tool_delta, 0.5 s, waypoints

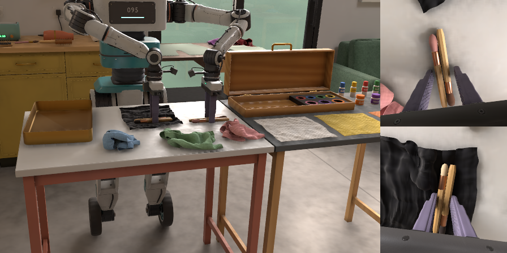R -130 599 1706, 0 100 0, 29 0 -96, 29. L 102 603 1743, 0 100 1, -28 0 96, 44. Base. Camera 618, 1 35 94, 100 -3 0

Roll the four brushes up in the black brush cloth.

R500495503500500494515 B500500500
